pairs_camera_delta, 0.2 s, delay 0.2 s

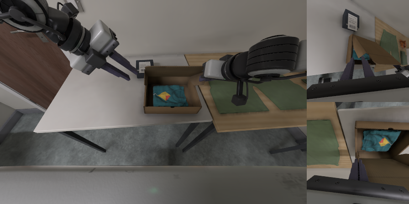R 221 -104 453, -1 -8 100, -99 -12 -1, 3. L -86 -106 383, 48 19 86, 80 -51 -33, 29. Base. Head 0 54. Camera 488, 0 -58 -81

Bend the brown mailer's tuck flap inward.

R: position x=+0 y=+0 z=+2 rotation rx=-0.3 ry=+0.0 rz=+0.1 grip=+1 | L: position x=-9 y=-7 z=-8 rotation rx=-8.4 ry=+10.3 rz=-7.4 | base forward=+0 left=+0 turn_left=+0.0 | head pan=-0.1 tilt=-0.1
